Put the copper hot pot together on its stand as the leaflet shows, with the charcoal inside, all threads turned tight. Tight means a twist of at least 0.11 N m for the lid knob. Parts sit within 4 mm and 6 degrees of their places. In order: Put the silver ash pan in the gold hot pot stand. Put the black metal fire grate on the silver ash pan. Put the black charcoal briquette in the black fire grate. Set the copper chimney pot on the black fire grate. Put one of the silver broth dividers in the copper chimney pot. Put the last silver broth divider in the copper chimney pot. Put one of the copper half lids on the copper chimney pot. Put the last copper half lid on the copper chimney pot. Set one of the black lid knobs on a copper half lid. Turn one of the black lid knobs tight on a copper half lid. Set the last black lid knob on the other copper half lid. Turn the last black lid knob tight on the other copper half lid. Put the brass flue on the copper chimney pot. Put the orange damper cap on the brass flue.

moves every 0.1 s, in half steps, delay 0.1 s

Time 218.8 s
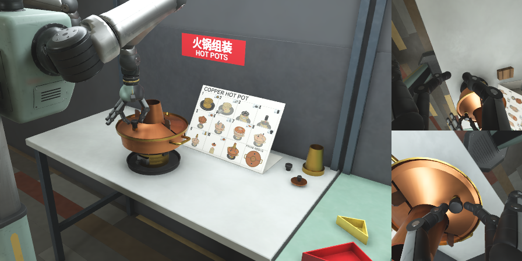C524 R437630571501600500404500471028t500475644i523599632m500521646r477599632e477513526 L370605628500600500582500558021t500520645i523398629m500481646r477397629e301511612

R499498498500550500500i500502498m500496499r500502498
R499500498501580502500t500506498i500499500m500489496r500498501e513522500
R501500497501602502500t500509497i500496504m500484494r500495504
R501498497500610500500i500494505m500487495r500493505e515526499
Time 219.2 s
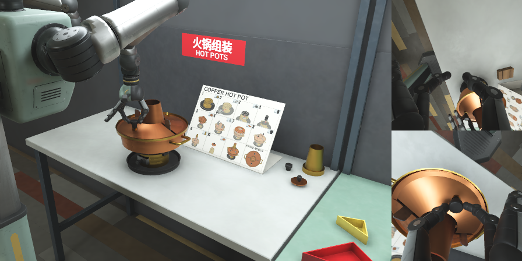C524 R437630571500600500401500515024t500477644i523598634m500518646r477598633e479515526 L370605628500600500582500558021t500520645i523398629m500481646r477397629e301510612

R501498497500610500500t500509497i500494504m500486495r500495504
R502498499500608500500i500495504m500487496r500497502e514524497
R501498497500600500500t500507498i500498502m500490497
R501498497500568500500t500502499i500502499m500497499r500501499
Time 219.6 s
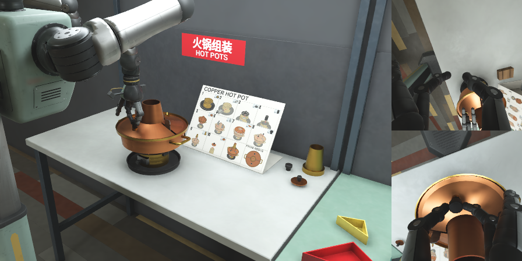C524 R437630571500600500444500583023t500477644i523591638m500518646r477590639e482521525 L370605628500600500582500558021t500520645i523398629m500481646r477397629e301511612

R501498497502534499500t500499500i500503498m500501500r500501500
R499498496502490499500r500499501
R499498496500450500500t500499500m500501500r500499501e492486503
R499500496500418500500t500499500r500501500
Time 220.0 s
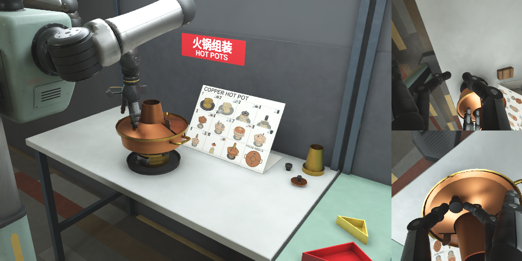C524 R437630571501600500455500589027t500476644i523594637m500520646r477590639e483523525 L370605628500600500582500558021t500520645i523398629m500481646r477397629e301511612

R501500496500398500500t500498500m500502500e486476503
R499498496500392500500t500498500
R501498496499392498500
R501498496499394498500i500504497m500503500r500506496e483474506
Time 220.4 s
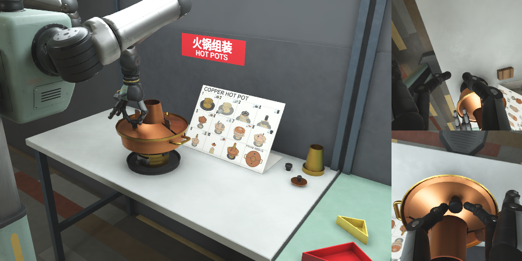C524 R437630571500600500405500532030t500474644i523594636m500521646r477590639e480518525 L370605628500600500582500558021t500520645i523398629m500481646r477397629e301511612

R501498496500400500500t500501500i500508493m500499500r500512490
R501500496500430500500t500504500i500508493
R501500496500464500500
R501498497500486500500t500504500
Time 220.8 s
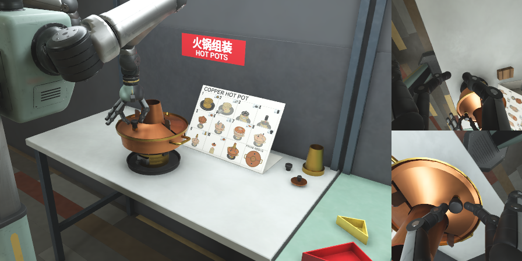C524 R437630571501600500404501471029t500475644i523599632m500521646r477601631e477513526 L370605628500600500582500558021t500520645i523398629m500481646r477397629e302510612

Rt500502500i500502498m500496499r500501500
R499498496t500506498i500499500m500488496r500495504
Rt500511496i500496503m500481493r500494505
Rt500512495i500495504r500492507
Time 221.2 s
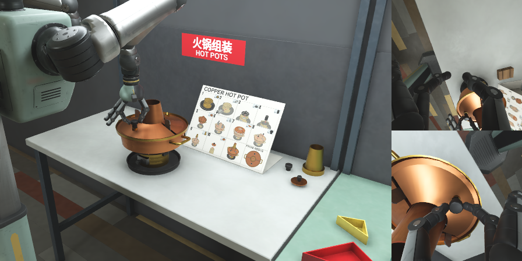C524 R437630571501600500405500467024t500477644i523597634m500518645r477599632e477513526 L370605628500600500582500558021t500520645i523398629m500481646r477397629e302510612

Rt500513496i500496503r500495504
R501498497503514501500t500510497i500497502m500486495r500496503
R502498499503538501500i500498501e507504495
R502498499501566502500i500499500m500487496r500497502
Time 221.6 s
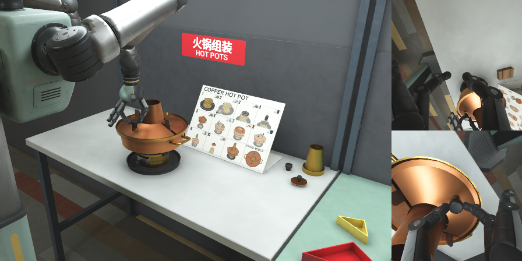C524 R437630571500600501403500476023t500477644i523589640m500518645r477591638e478513526 L370605628500600500582500558021t500520645i523398629m500481646r477397629e301510612

R500498500499592503500t500509498
R499498498499608503500i500503498m500488496e516528498
R501498497500610500500t500508498r500499500
R501498497500608500500t500507498m500490497r500499501
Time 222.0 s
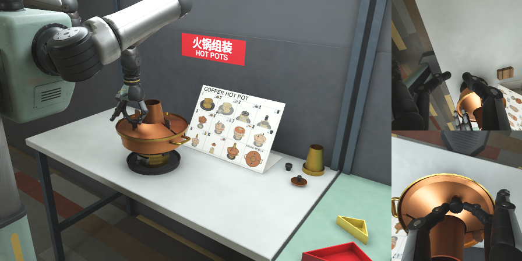C524 R437630571499600501411499545023t500477645i523585643m500518646r477589640e481517525 L370605628500600500582500558021t500520645i523398629m500481646r477397629e301511612

R501498497501608502500t500506498m500491497r500497501e512526498
R503498497499588503500t500503499i500501499m500496499r500499501
R501498496498550501500t500501500i500499500m500499500r500501500
R501498496500510500500t500499500m500500499
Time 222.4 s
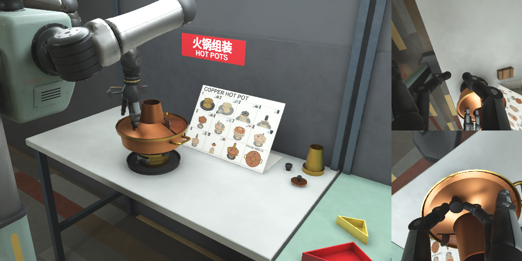C524 R437630571499600500462499592024t500477645i523584643m500519646r477587641e484523524 L370605628500600500582500558021t500520645i523398629m500481646r477397629e301511612

R499500496502468499500t500499500
R499500496502434499500t500499500m500500499r500502499e489482504
R499498496501408497500t500498500i500506496m500501500r500503498
R501498496501394497500t500496500i500508496m500504501r500504498
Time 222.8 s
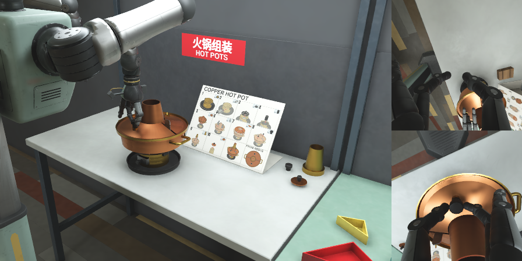C524 R437630571500600501434499575027t500476645i523580645m500520646r477588641e483521524 L370605628500600500582500558021t500520645i523398629m500481646r477397629e301511612

R501498496500390500500r500502499e484474504
R501498496500390500500t500498500i500508495m500503500r500503498
R501498496501390497500t500501500i500510493r500507495
R501500496502412499500t500504500i500516488m500496500r500512490
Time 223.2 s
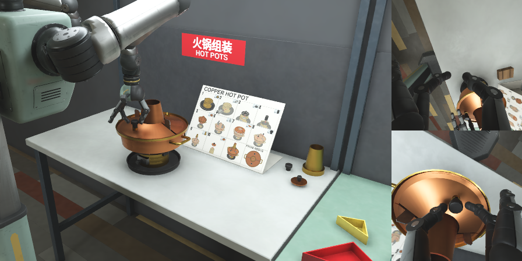C524 R437630571500600500400500502034t500473645i523588641m500524646r477591638e479515525 L370605628500600500582500558021t500520645i523398629m500481646r477397629e301511612

R501498496500448500500t500505500
R501498496500492500500t500501500m500499500e494494502
R499498498500532500500t500505499i500502498m500494498r500503497
R499500498500566500500t500509497i500498502m500488496r500499500
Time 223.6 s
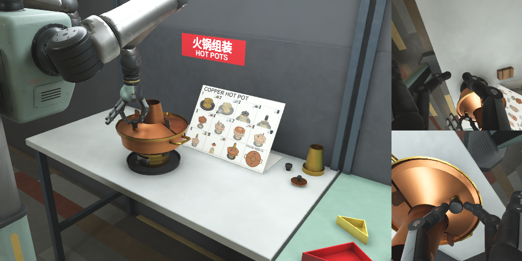C524 R437630571500600500403500476028t500475645i523601631m500521646r477599632e478513525 L370605628500600500582500558021t500520645i523398629m500481646r477397629e301511612

R499500498501592502500t500513496i500494505m500483494r500496503
R501498497501606502500t500511496i500493506m500486495r500495504e513526500
R501498497498610501500t500512496i500492506r500496503
R501498497498608501500t500510497m500487496
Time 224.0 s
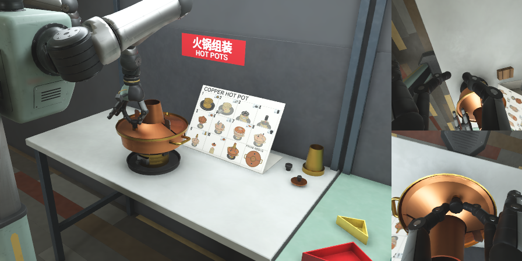C524 R437630571500600501411499545023t500477644i523595636m500518645r477592638e481517525 L370605628500600500582500558021t500520645i523398629m500481646r477397629e301510612

R501498497501606502500i500496503m500488496r500498501e510526499
R501498497501588502500t500505499i500501499m500494498r500499500
R501498497500554500500t500499500i500504497m500499500r500501499
R501498497500510500500m500500499r500501500
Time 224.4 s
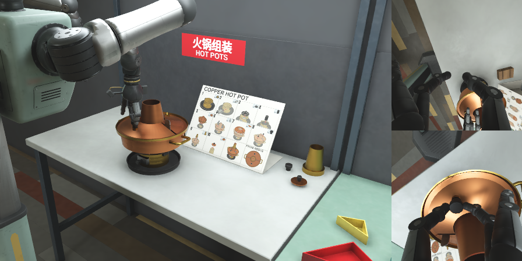C524 R437630571499600501462499592024t500477645i523589640m500519646r477589640e484523524 L370605628500600500582500558021t500520645i523398629m500481646r477397629e301511612

R499498496500468500500t500499500m500500499r500502499
R499500496500434500500t500499500m500501500e491482503
R499500496501408497500t500499500m500501500
R501498496501392497500t500498499m500502500
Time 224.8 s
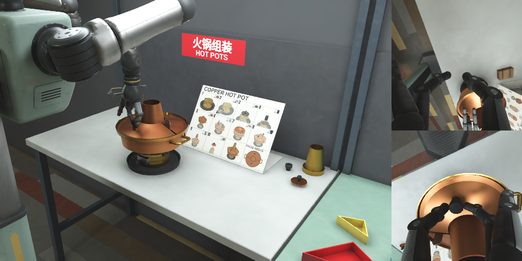C524 R437630571499600500435499576027t500476645i523589640m500520646r477591638e483521524 L370605628500600500582500558021t500520645i523398629m500481646r477397629e301511612

R501498496502388499500t500498500e486474503
R501498496502392499500i500504497r500501499
R501498496502392499500i500506495m500502500r500504497
R501500496500414500500t500502500i500513489m500499501r500511491e484480504
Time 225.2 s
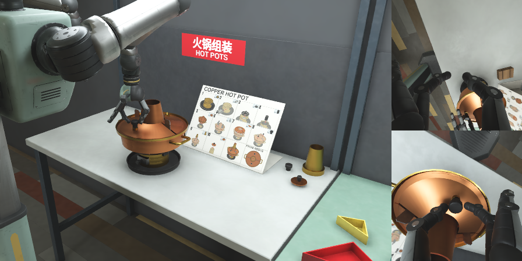C524 R437630571500600501400500502030t500474645i523590640m500522645r477591638e480515525 L370605628500600500582500558021t500520645i523398629m500481646r477397629e302510612

R499498496500448500500t500504500m500498501
R499498496500490500500t500502500m500501501
R501498497500530500500t500503499i500507494m500496499r500502498
R501498497500566500500t500508498i500502498m500488496r500496504
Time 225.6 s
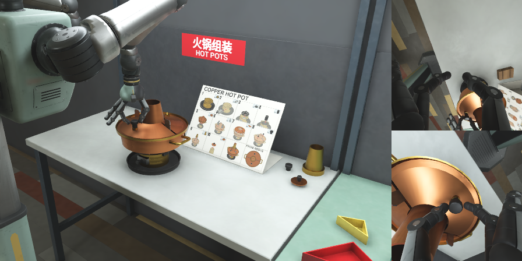C524 R437630571499600500403499475029t500475645i523597634m500522646r477601630e478513525 L370605628500600500582500558021t500520645i523398629m500481646r477397629e301511612

R499500498500594500500t500515495i500498502m500479492r500494505
R501500497500608500500t500515495i500495504m500481492r500494505e513526500
R501498497499608503500i500495504m500482493r500494505
R501498497499610503500t500512496i500495503m500484494r500493505
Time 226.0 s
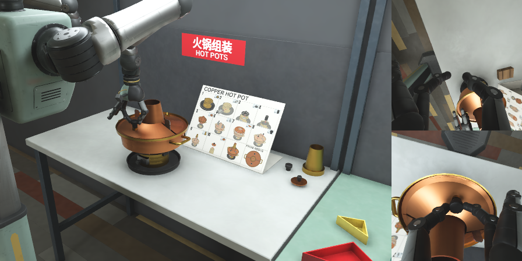C524 R437630571500600501411500545022t500478644i523595636m500518645r477596635e481517525 L370605628500600500582500558021t500520645i523398629m500481646r477397629e301511612

R502498499500608500500t500511497i500496503m500485495r500493505e511524500
R501498497500586500500t500505499i500499500m500492498r500499501
R501500497500554500500t500499500i500503498m500499500r500505497
R501500496500512500500m500500499
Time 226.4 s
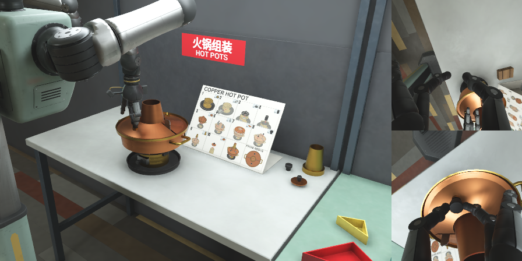C524 R438630571500600501461499592023t500478644i523590639m500519646r477591638e483523524 L370605628500600500582500558021t500520645i523398629m500481646r477397629e301510612

R499500496500468500500t500499500
R499500496500434500500t500499500m500500499e491482503
R499498496502408499500t500499500m500501500
R499498496502394499500t500498499m500502500
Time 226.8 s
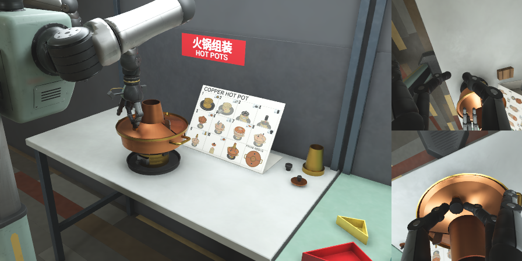C524 R437630571500600500435499576027t500476644i523592638m500520645r477594637e483521525 L370605628500600500582500558021t500520645i523398629m500481646r477397629e301510612

R501498496502390499500e482474504
R501498497501390497500m500501500
R501498496501392497500
R501500496500414500500t500501501i500510491m500499501r500509492e488480502
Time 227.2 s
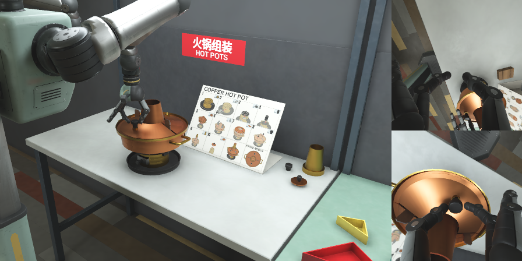C524 R437630571500600501400500501030t500474644i523592638m500522645r477594637e479516525 L370605628500600500582500558021t500520645i523398629m500481646r477397629e301511612

R501498496500450500500t500502501m500498501
R501498496500476500500t500499501m500500501r500508493
Rt500505499i500505496m500492498r500504497
Rt500510497i500501500m500485494r500499500
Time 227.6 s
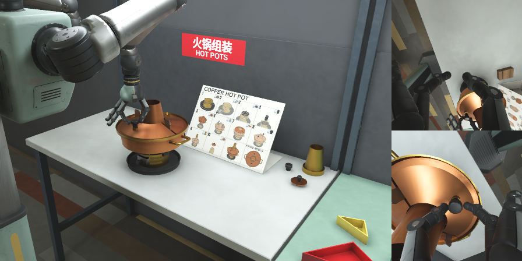C524 R437630571499600500406500467029t500474645i523597634m500521646r477598633e477512525 L370605628500600500582500558021t500520645i523398629m500481646r477397629e301511612

Rt500514496i500497503m500481492r500495504
Ri500493505r500494505
R499498498500514500500t500514496i500494505m500483494r500494505
R497498499500540500500t500513496i500495504r500493505
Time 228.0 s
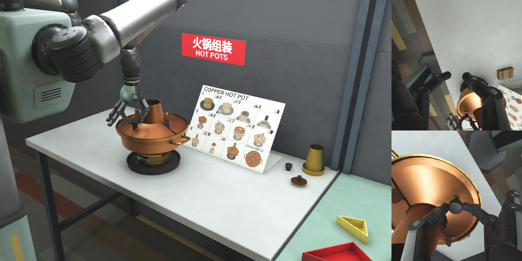C524 R437630571500600500405500468023t500477644i523593638m500517645r477595636e478512525 L370605628500600500582500558021t500520645i523398629m500481646r477397629e301511612

R499498498500570500500t500512496r500496503
R499500498500594500500t500511497i500499500m500485495r500497502e511522500
R501500497500606500500t500510497m500486495
R501498497500610500500t500509497i500498501m500487495
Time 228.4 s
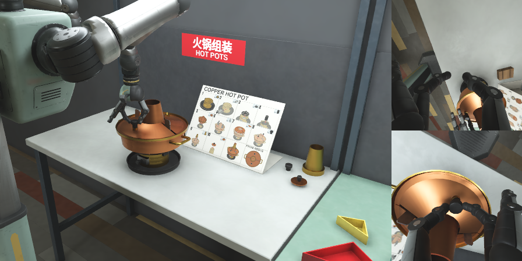C524 R437630571500600500403500526023t500477644i523588640m500517645r477589640e479516525 L370605628500600500582500558021t500520645i523398629m500481646r477397629e301511612

R501498497500608500500t500508498i500495503m500488496e513526500
R501500497501608502500i500494503m500489497r500499500
R501500497501590502500t500504499i500498501m500494498
R501498497500554500500t500500499i500504498m500499500r500501500e503510501
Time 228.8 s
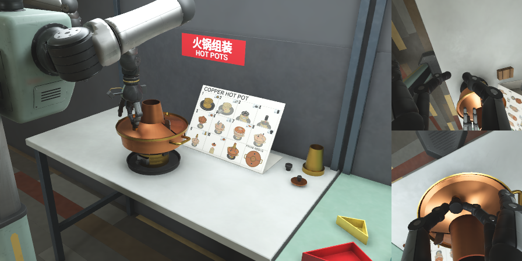C524 R437630571500600501452499588023t500477644i523583643m500518646r477587641e483522525 L370605628500600500582500558021t500520645i523398629m500481646r477397629e301510612

R501500496500508500500t500499500m500500499r500501500
R501500496500468500500
R501498496500434500500t500499500m500500499
R499498496499406498500t500498500m500501500e487476505
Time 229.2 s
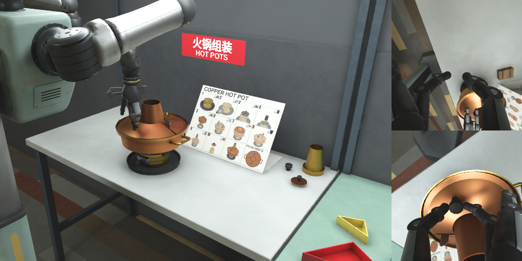C524 R437630571500600500449500586026t500476644i523589640m500520645r477589640e483523524 L370605628500600500582500558021t500520645i523398629m500481646r477397629e301511612

R499500496499394498500t500497500m500502500
R499498496500390500500t500498500e481474507
R499498496502392499500i500503498m500503501r500504497
R501498496502394499500i500504497r500505496
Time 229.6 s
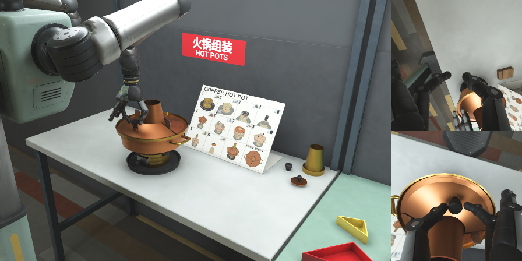C524 R437630571500600500403500523030t500473645i523589640m500521645r477588640e480517525 L370605628500600500582500558021t500520645i523398629m500481646r477397629e301511612

R502498495500414500500i500514489m500499501r500514489e486480503
R501498496500448500500t500502500i500511491m500497500
R499500498500490500500t500507498i500505496m500490497r500509493
R499500498500530500500t500513497i500497502m500482494r500499500
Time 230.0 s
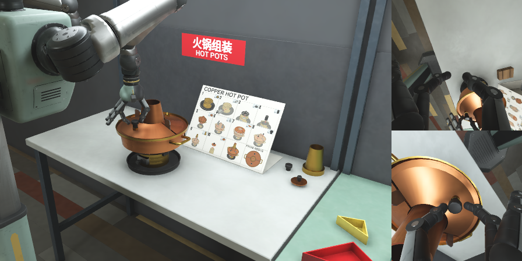C524 R437630571500600500404500471029t500473645i523600632m500521646r477600632e477513526 L370605628500600500582500558021t500520645i523398629m500481646r477397629e302510612

R499498498500566500500t500515495i500494505m500481492r500494505
R501498497500592500500i500494505m500483493r500494505e514520497
R501498497501606502500t500514496i500494505m500482493r500494505
R501498497501610502500t500513496i500493505m500483493r500494504
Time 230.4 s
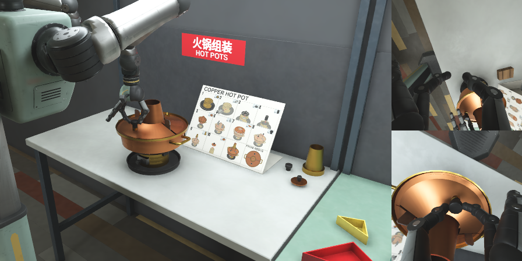C524 R437630571500600500403500525023t500477644i523595636m500517645r477595636e479516526 L370605628500600500582500558021t500520645i523398629m500481646r477397629e301511612

R502498499500610500500i500495503m500483494r500495503e511524500
R501498497500608500500t500511497m500484494r500497502
R501498497500586500500t500506498i500501499m500492497r500501500
R501498497500552500500t500499500i500502499m500499500r500502499
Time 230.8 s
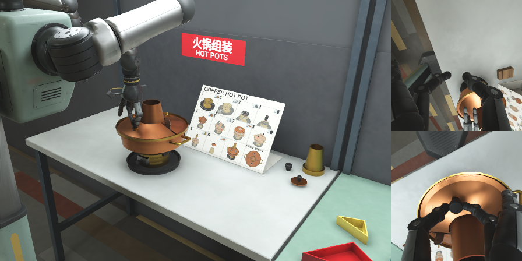C524 R437630571500600500452500588023t500477644i523589640m500518645r477590639e483522525 L370605628500600500582500558021t500520645i523398629m500481646r477397629e301510612

R501498496500510500500i500503499m500500499
R499498496500470500500t500499500m500500499e494490502
R499498496500434500500t500499500m500500499
R499498496500408500500m500501500e487478505
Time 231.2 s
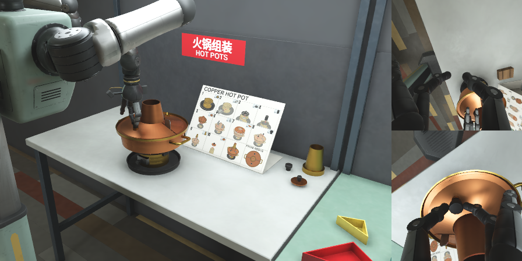C524 R437630571500600500450500586026t500475644i523591639m500519645r477591639e483523525 L370605628500600500582500558021t500520645i523398629m500481646r477397629e301511612

R501500496502392499500t500498500
R501500496502390499500
R499498496500392500500e482472504
R499498496499394498500
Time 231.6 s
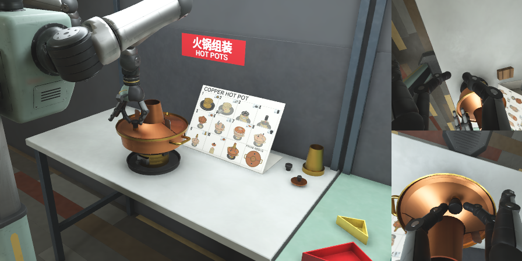C524 R437630571500600500403500523029t500473644i523590639m500520645r477591639e481518525 L370605628500600500582500558021t500520645i523398629m500481646r477397629e301510612

R501498496502412499500t500499500i500513490m500500501r500512490
R501498496500446500500t500503500i500512490m500497500r500511491
R501498497500490500500t500509498i500507494m500489497r500506495
R499500498500532500500t500514496i500497502m500482493r500499501
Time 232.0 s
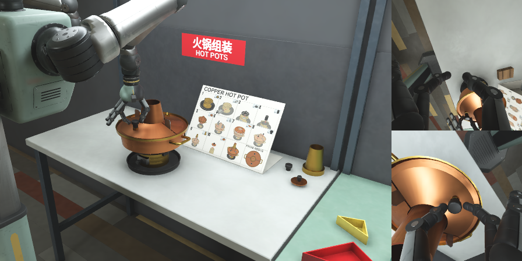C524 R437630571500600500404500470028t500473644i523599632m500519646r477598633e478513526 L370605628500600500582500558021t500520645i523398629m500481646r477397629e301511612

R499500498500566500500t500514496i500494505m500483493r500495504e507516502
R499498498500592500500t500515496i500494505m500482493r500494504
R499498498501606502500t500514496i500493505r500494504e514524497
R501498497501610502500t500513496i500493505r500495503
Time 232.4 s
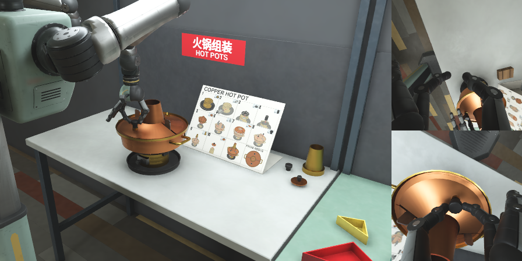C524 R437630571500600500403500525022t500476644i523594636m500516645r477592637e479516526 L370605628500600500582500558021t500520645i523398629m500481646r477397629e301511612

R501498497500610500500t500512496i500493504m500484494r500493504
R501498497500608500500t500511497i500494504m500485494r500493504e511526500
R501500497500590500500t500505499i500499501m500492498r500498501
R501500497500554500500t500501500i500504498m500499500r500504498
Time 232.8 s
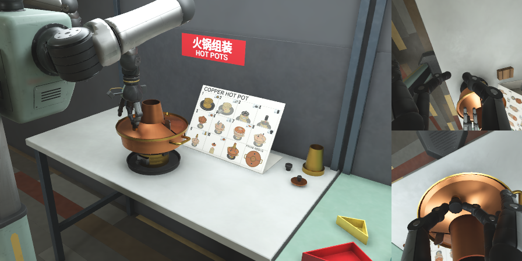C524 R437630571500600500452500588023t500477644i523586641m500517645r477585642e482522525 L370605628500600500582500558021t500520645i523398629m500481646r477397629e301511612

R501498496500510500500t500499500m500501500r500505497
R501500496500468500500
R501500496500434500500t500499500i500501499e491482503
R499498496502408499500t500499500i500501499m500500499
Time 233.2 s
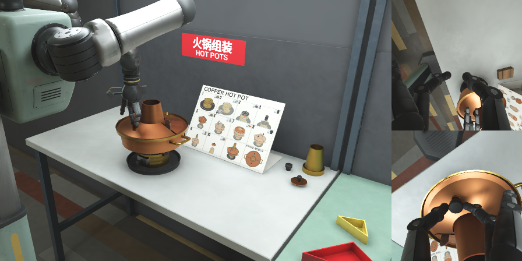C524 R437630571500600500449500586027t500475645i523591639m500519646r477590639e483523525 L370605628500600500582500558021t500520645i523398629m500481646r477397629e301511612

R499498496502394499500t500498500i500503498m500501500
R500500494500388500500i500504497m500501500e484474504
R501498496500390500500
R501498497501390497500i500503498m500502500r500503498
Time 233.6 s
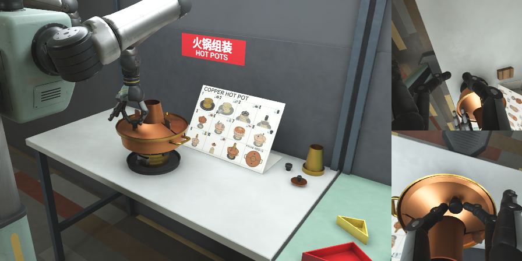C524 R437630571500600500403500523029t500473645i523591638m500520645r477590639e480518525 L370605628500600500582500558021t500520645i523398629m500481646r477397629e301510612

R501498496501414497500t500503500i500511491m500500501r500513490
R499498496500448500500t500504500e489486504
R501498496500476500500t500504500
Rt500501500i500503497m500498500r500503498
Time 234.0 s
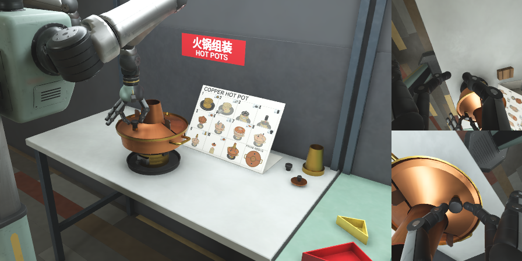C524 R437630571500600500405501469028t500475645i523600631m500520646r477601631e477513526 L370605628500600500582500558021t500520645i523398629m500481646r477397629e301510612

Rt500505498i500499500m500491497r500497502
Rt500509497i500496503m500485495r500494505
Ri500494505m500487495r500492506
R501498497500514500500t500510497i500495504m500487495r500494504
